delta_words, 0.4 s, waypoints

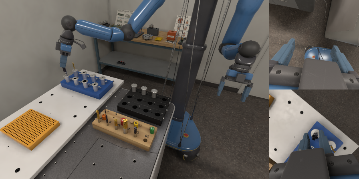R -403 374 740, -35 92 -16, -41 0 91, 26. L 474 436 541, -16 93 -34, -91 0 42, 94. Base. Camera 1449, 1 60 80, 100 -1 0

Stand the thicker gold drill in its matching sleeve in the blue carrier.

R right 36 up 44 near 43 tipaway 0 L near 1 B500500500
